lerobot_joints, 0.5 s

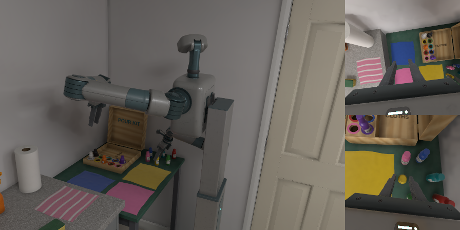R joints -26 7 3 128 3 -77 10, 356 -300 59, 41 -6 -91, -14 -99 0, 46. L joints 103 33 -103 116 -98 78 -97, 591 124 431, 26 0 -97, -1 -100 0, 42. Torso joints 940. Base. Camera -364 1467 1073, 31 -89 -34, -93 -35 6
{"right_j1.pos": -26.4, "right_j2.pos": 6.8, "right_j3.pos": 2.8, "right_j4.pos": 127.8, "right_j5.pos": 3.0, "right_j6.pos": -77.1, "right_j7.pos": 10.4, "right_grip.pos": 36, "left_j1.pos": 103.3, "left_j2.pos": 33.3, "left_j3.pos": -102.9, "left_j4.pos": 116.3, "left_j5.pos": -97.7, "left_j6.pos": 78.1, "left_j7.pos": -96.7, "left_grip.pos": 33, "t1.pos": 940.1, "forward.pos": 0.0, "left.pos": 0.0, "turn_left.pos": 0.0}

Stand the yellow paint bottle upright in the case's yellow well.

{"right_j1.pos": -26.5, "right_j2.pos": 6.8, "right_j3.pos": 2.7, "right_j4.pos": 126.9, "right_j5.pos": 2.9, "right_j6.pos": -76.1, "right_j7.pos": 10.4, "right_grip.pos": 33, "left_j1.pos": 103.3, "left_j2.pos": 33.3, "left_j3.pos": -102.9, "left_j4.pos": 116.3, "left_j5.pos": -97.7, "left_j6.pos": 78.1, "left_j7.pos": -96.7, "left_grip.pos": 33, "t1.pos": 940.1, "forward.pos": 0.1, "left.pos": 0.0, "turn_left.pos": 0.0}
